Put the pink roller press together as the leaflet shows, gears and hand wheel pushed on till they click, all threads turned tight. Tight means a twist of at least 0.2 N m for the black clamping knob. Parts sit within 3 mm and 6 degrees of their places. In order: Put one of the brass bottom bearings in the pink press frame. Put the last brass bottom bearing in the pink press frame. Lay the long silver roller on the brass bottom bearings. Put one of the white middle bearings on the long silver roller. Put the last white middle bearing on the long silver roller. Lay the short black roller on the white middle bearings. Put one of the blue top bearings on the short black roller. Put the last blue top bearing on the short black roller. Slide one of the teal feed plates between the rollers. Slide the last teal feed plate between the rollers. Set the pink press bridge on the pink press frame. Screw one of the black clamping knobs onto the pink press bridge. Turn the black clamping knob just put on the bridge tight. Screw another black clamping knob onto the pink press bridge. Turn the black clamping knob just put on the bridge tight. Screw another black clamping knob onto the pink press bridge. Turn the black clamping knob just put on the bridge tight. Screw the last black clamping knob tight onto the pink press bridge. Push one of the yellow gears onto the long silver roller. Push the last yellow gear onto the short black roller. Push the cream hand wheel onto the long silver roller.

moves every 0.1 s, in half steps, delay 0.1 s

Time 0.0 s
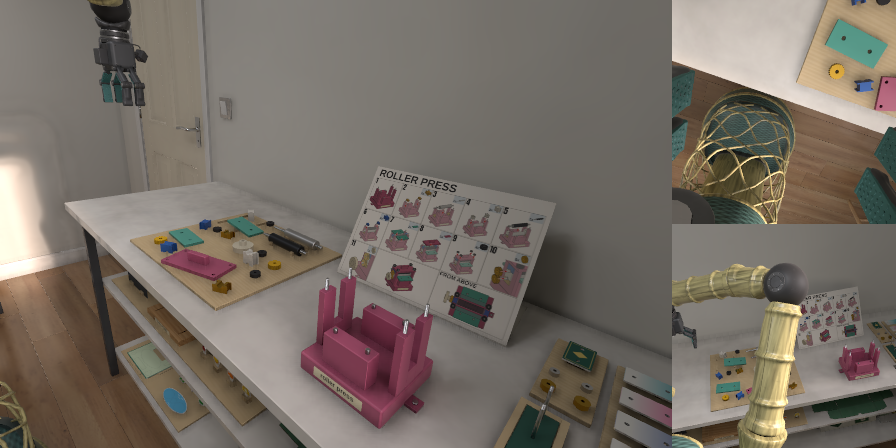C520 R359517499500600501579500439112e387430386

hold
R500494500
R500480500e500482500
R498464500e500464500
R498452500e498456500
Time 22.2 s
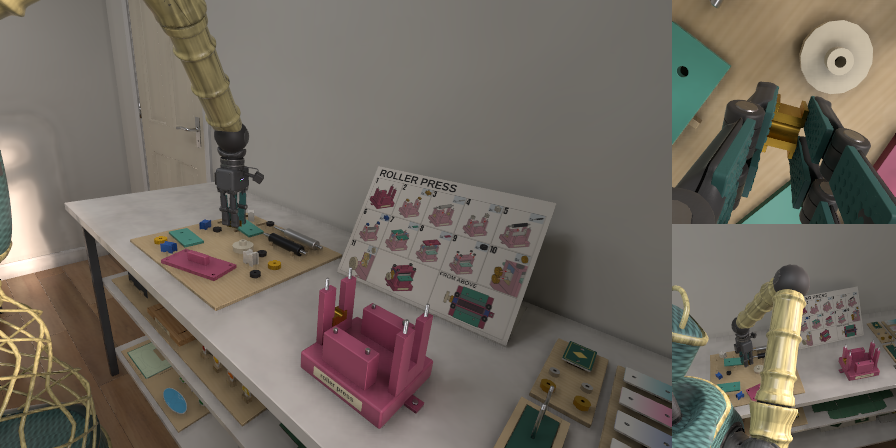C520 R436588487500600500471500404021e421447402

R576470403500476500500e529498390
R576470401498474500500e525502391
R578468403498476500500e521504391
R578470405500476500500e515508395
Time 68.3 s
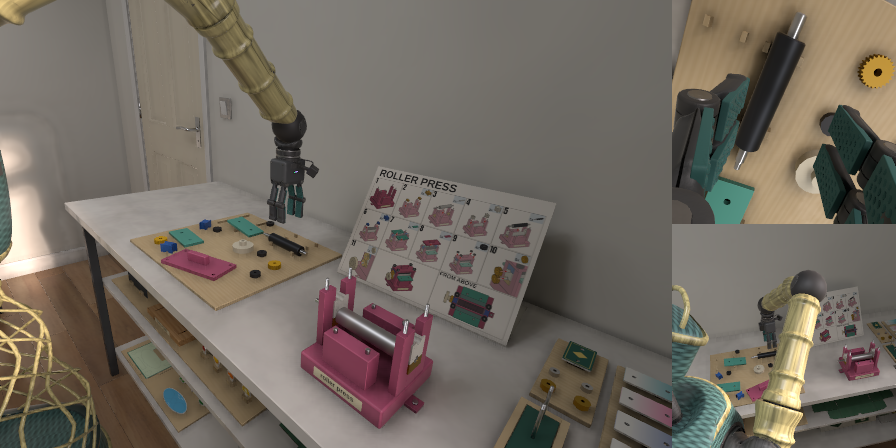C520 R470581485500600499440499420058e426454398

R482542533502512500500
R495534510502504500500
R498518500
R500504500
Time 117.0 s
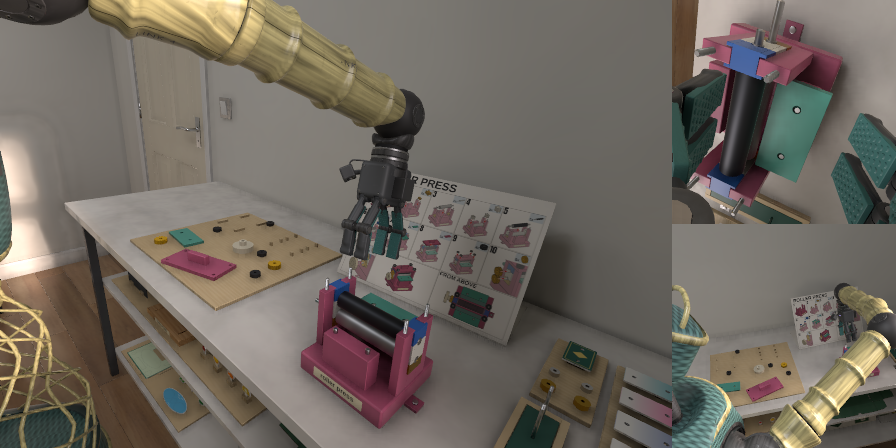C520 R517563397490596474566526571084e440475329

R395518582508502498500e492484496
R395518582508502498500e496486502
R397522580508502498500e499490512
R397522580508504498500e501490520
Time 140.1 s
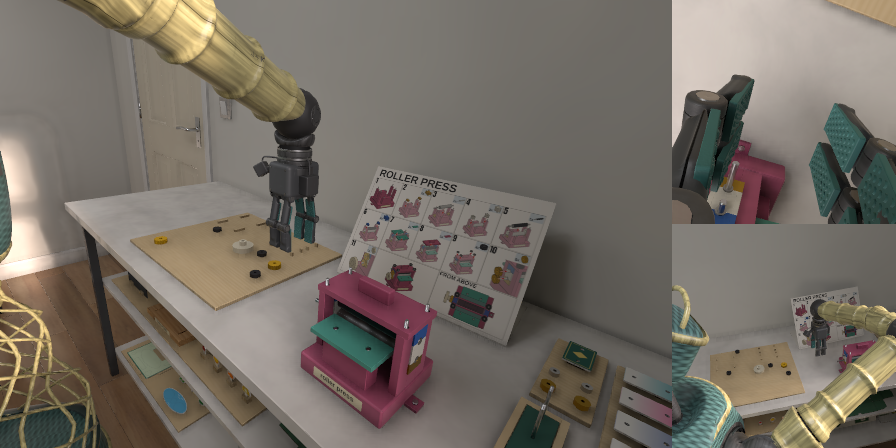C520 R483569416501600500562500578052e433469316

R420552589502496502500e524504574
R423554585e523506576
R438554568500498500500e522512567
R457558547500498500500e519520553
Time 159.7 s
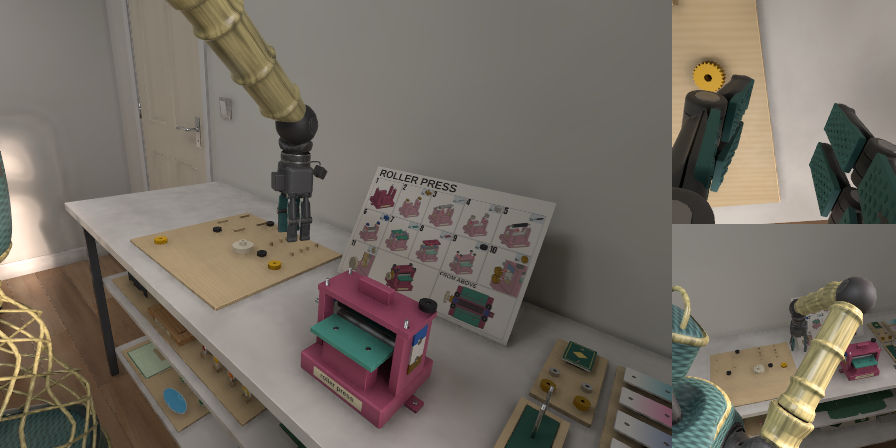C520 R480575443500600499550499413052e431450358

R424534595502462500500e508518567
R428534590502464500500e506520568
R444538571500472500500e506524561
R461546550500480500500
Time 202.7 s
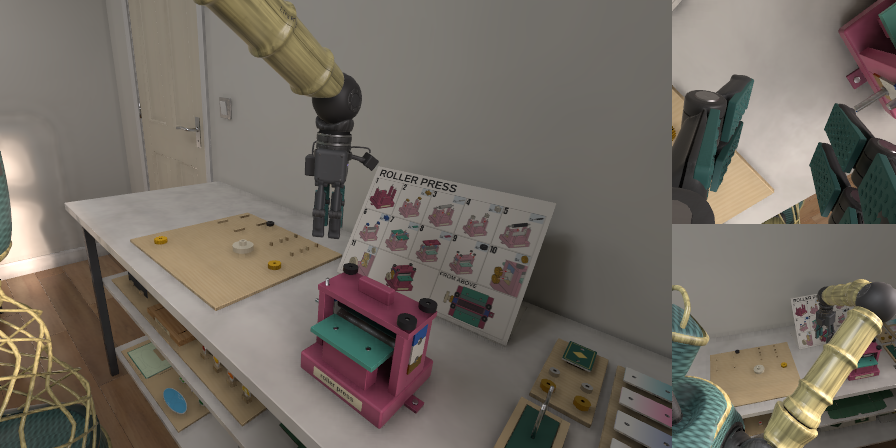C520 R501560419500600500495500400052e428448341

R447522615502472500500e514510573
R447526615500470502500e513514577
R449526617500470500500e511516579
R449526617502472500500e509518579
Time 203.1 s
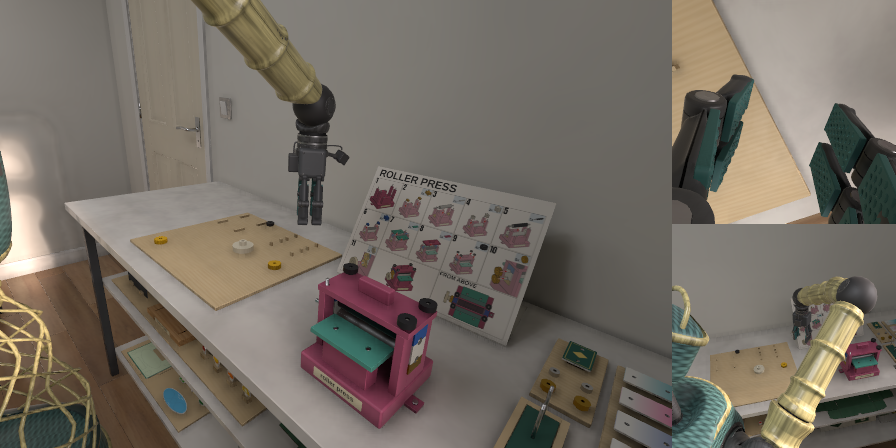C520 R489565444500600499518499402052e431450357

R447524615502472500500e507520581
R447524615502470500500e505524582
R449524615502470500500e503528584
R447526615500472500500e501532586
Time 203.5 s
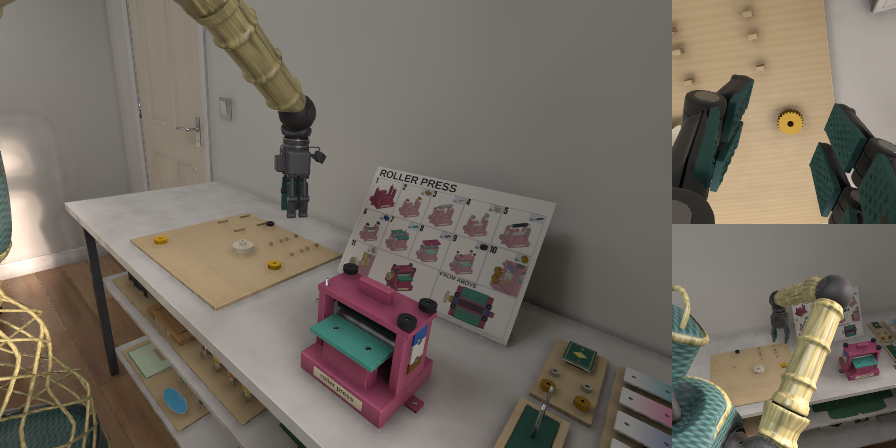C520 R476571473500600500542499409052e433456381

R447526615500472500500e498536590
R447526615502470500500e494536590
R447526615502470500500e490540590
R449524615502472500500e486544591
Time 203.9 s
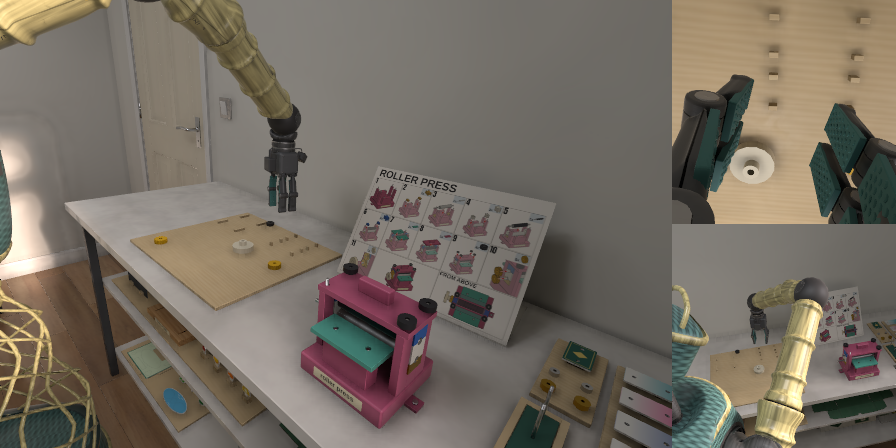C520 R466576496500600499559499419052e432462397

R449524613500472500500e482546589
R451526605500474500500e479546585
R463534584502480498500e484546569
R474542557502486498500
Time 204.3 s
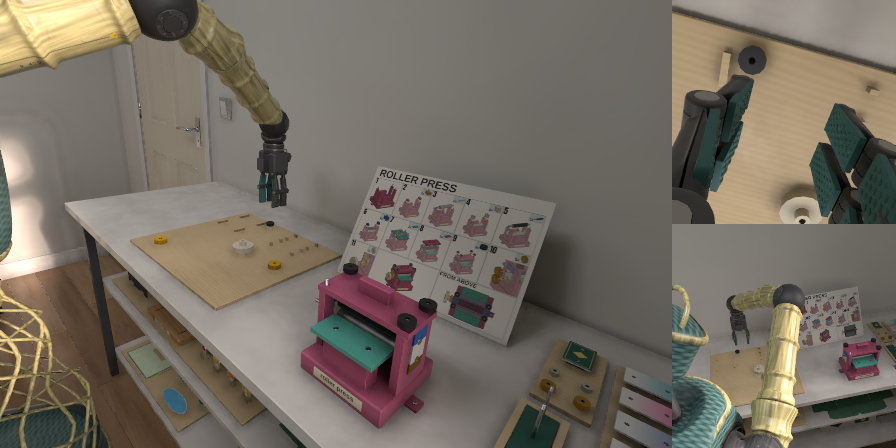C520 R455582521500600499575499434052e428472417

R486540527502492500500
R496532508
R500516500
hold
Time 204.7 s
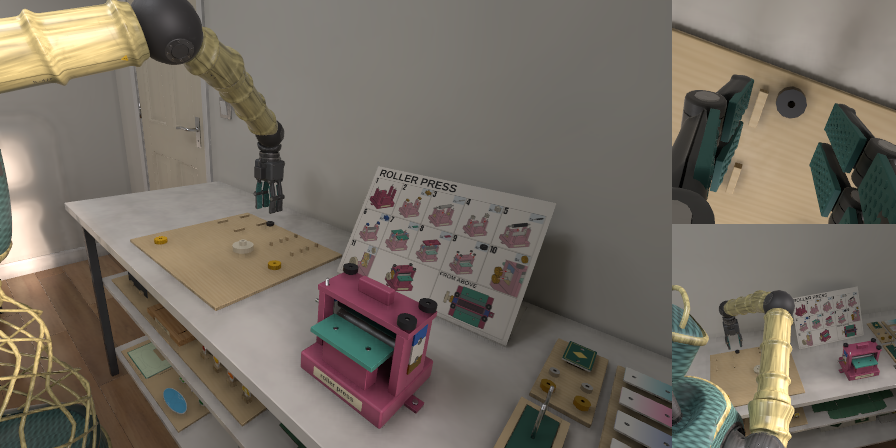C520 R451590529500600499579500439052e427480425

hold
R500500500
hold
hold
R502500498
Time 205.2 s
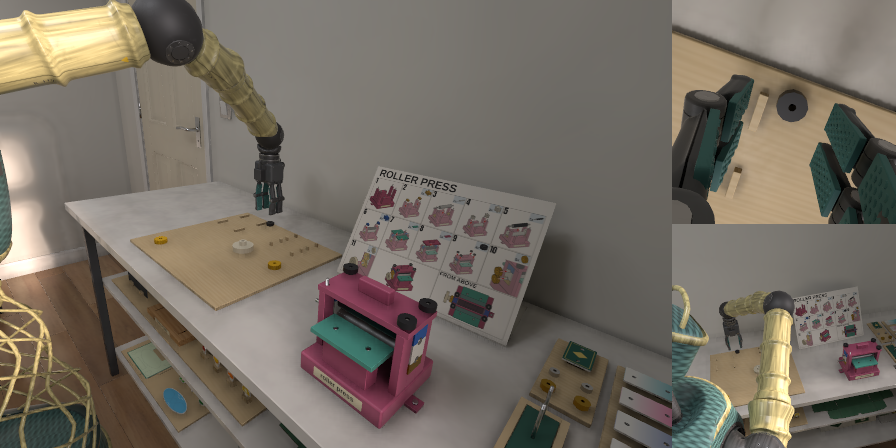C520 R451591529500600500579500439052e427480425

hold
hold
hold
R500510498500500500484
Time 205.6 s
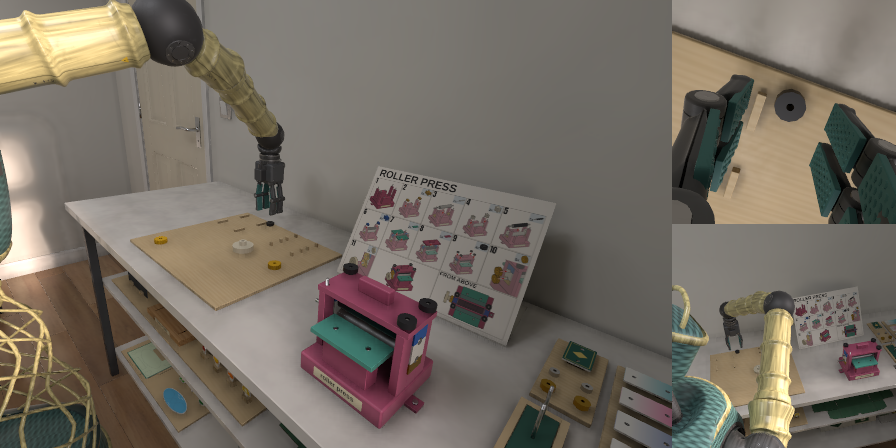C520 R451591529500600500579500439052e427480425

R502522498
R504536496
R504542496
R502536498e508528504
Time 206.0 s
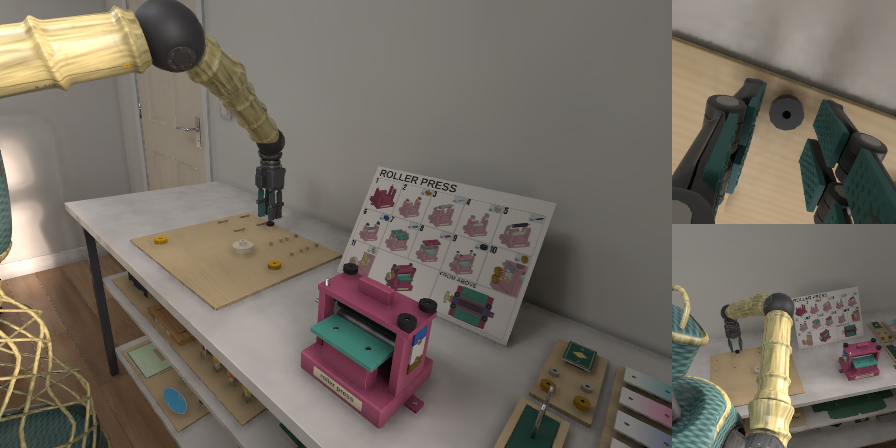C520 R452597528500600499579500439036e427483425

R502524500
R500512500
hold
R498502500500500500473
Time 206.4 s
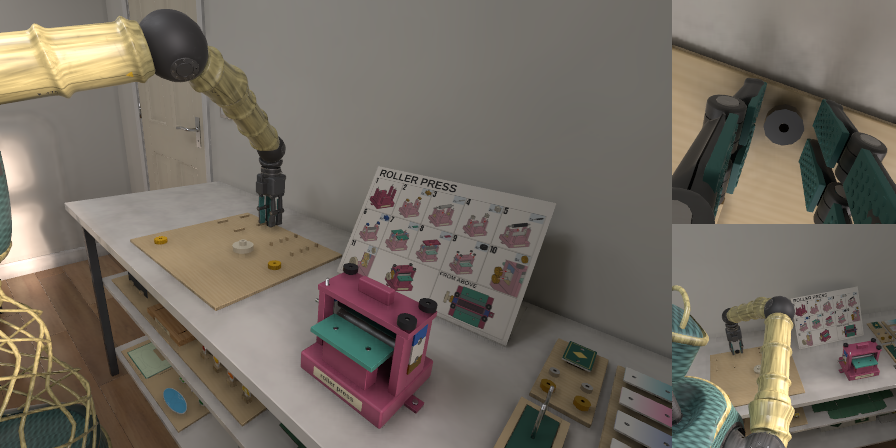C520 R453601528500600500579500439036e428487426

hold
hold
hold
hold
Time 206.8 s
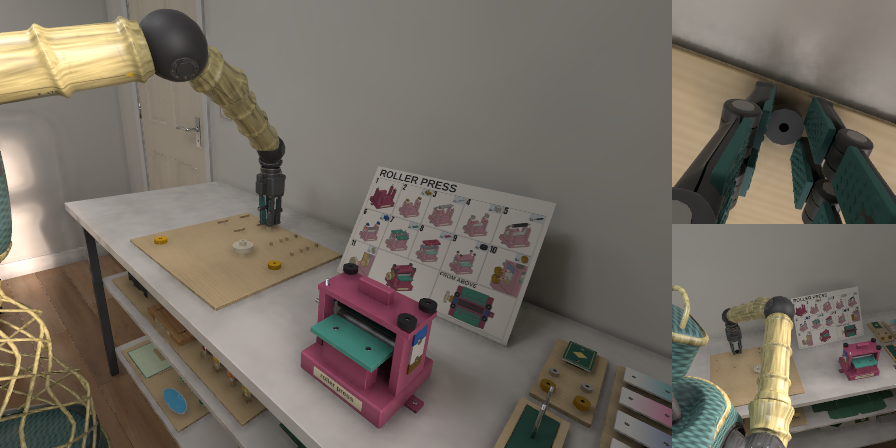C520 R452601528500600500579500439023e428487426

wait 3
R502488498
R502470494500498500500
R505450480500494500500
R513440459500488500500
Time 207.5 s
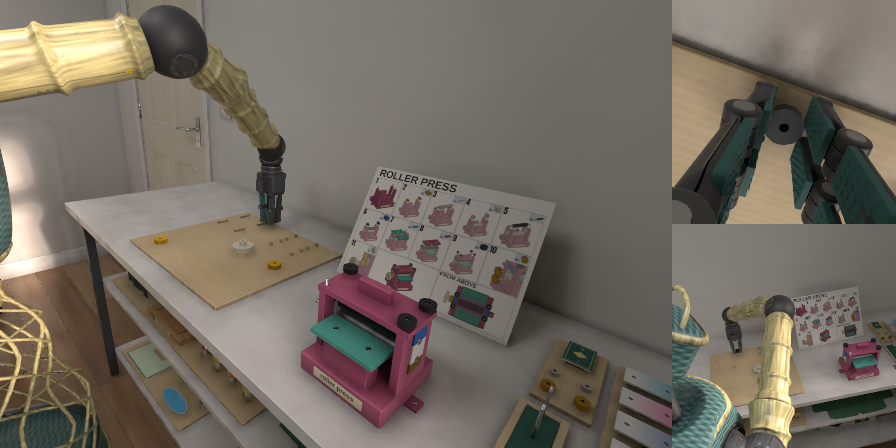C520 R453598528500600500580500440023e428484425

R525444427500478500500e525454423
R534458400500468500500e534460400
R539466384500464502500e535466388
R540464378498464502500e529468382
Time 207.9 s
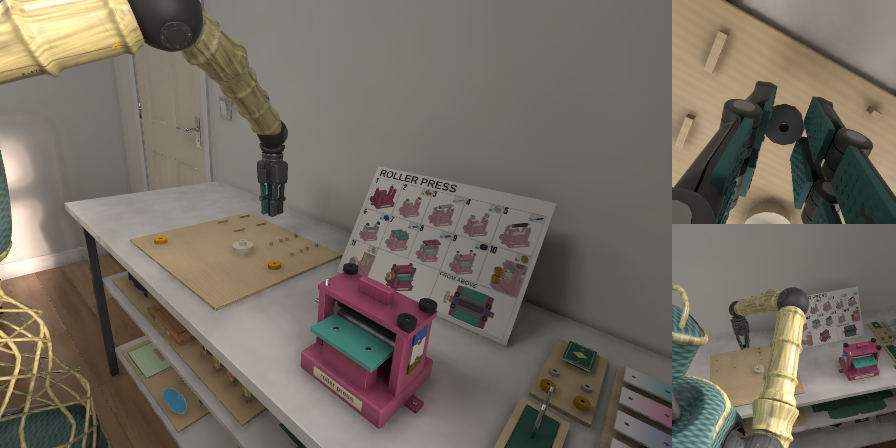C520 R458587513501600500588499453023e433474409

R540464378498462500500e525472379
R540462378498462500500e520476379
R540464376498462502500e514480379
R542464376498462502500e508484378
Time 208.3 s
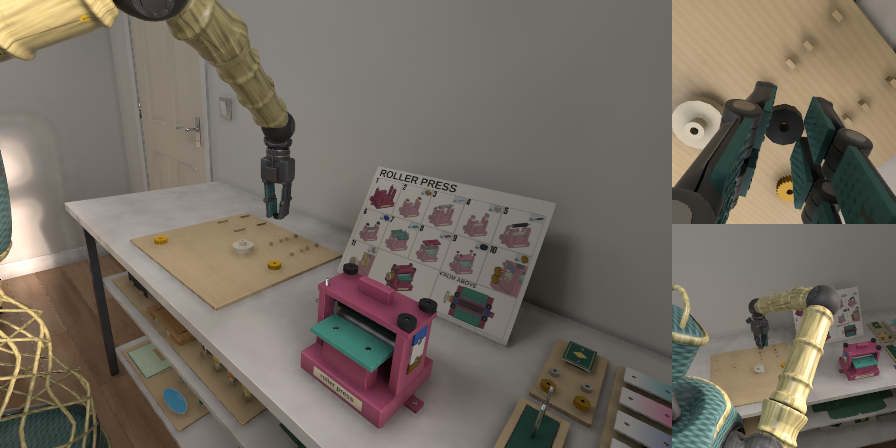C520 R466579486501600500598499480023e438467382

R542464378500462500500e504490378
R540466378500462500500e499494380
R540464378498462500500e493496383
R542464378498462500500e489500385
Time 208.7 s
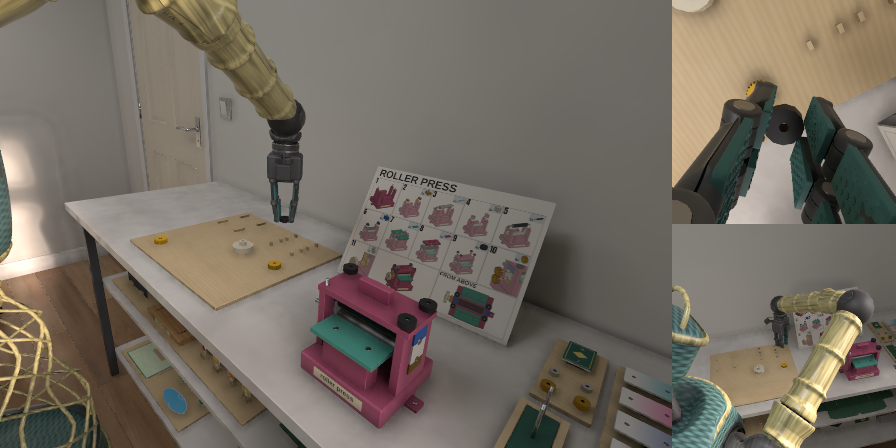C520 R475571458501600501600499509023e439465354

R540464378498462502500e485504387
R540464378498462502500e481508391
R540466378498462500500e476512394
R542468378498462500500e472512398
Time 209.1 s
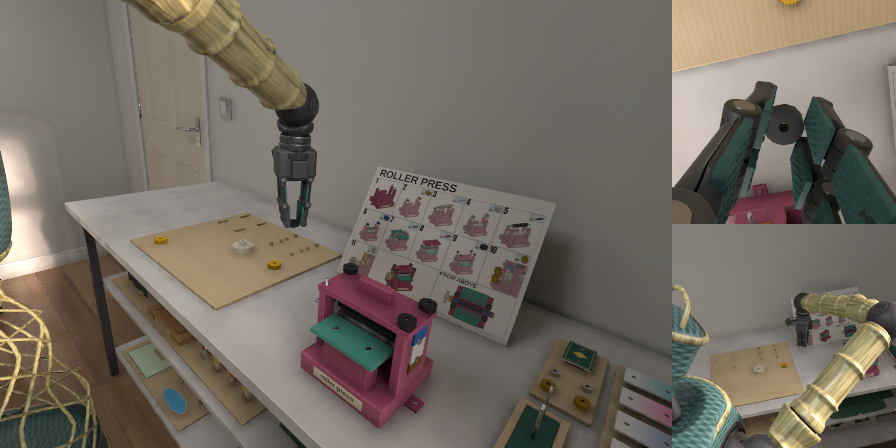C520 R484563431501600501593499538023e436465329

R542474376498462500500e470518402
R542480376500462500500e470522408
R542488376500462500500e469526414
R539494384498464500500e473528424
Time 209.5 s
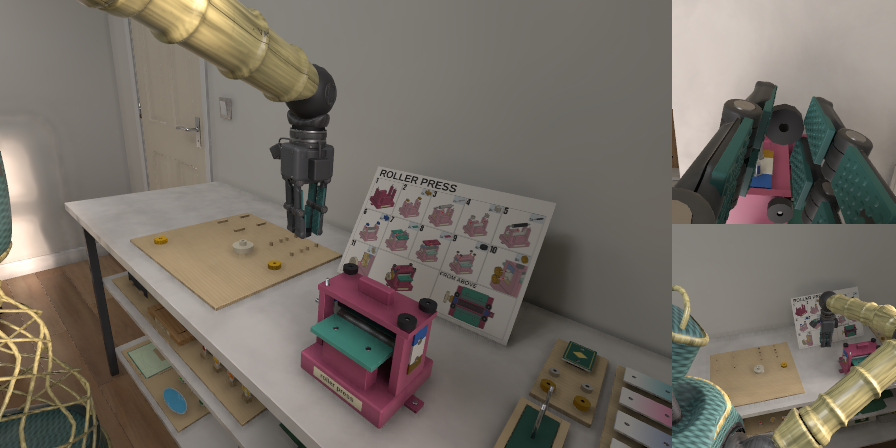C520 R493558404501600501577499563023e429470306

R532504404498472500500e478526441
R522510429498478500500e485522459
R512518461498486500500
R505522484
